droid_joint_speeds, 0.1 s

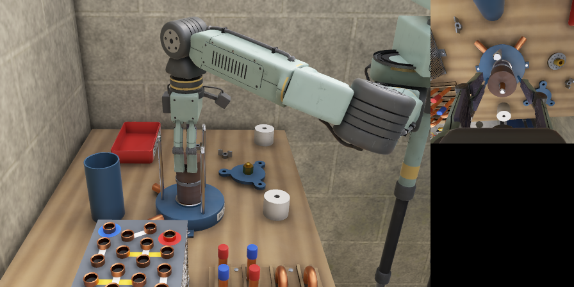R joints -71 105 76 104 -108 -99 -35, 675 133 134, 0 0 -100, -2 -100 0, 73. Torso joints 618. Base. Camera 563 933 568, 6 -89 -45, -100 -7 0

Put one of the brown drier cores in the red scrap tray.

[0.00, 0.00, 0.00, 0.00, 0.00, 0.00, 0.00, 0.39, 0.000, 0.000, 0.000, 0.00]
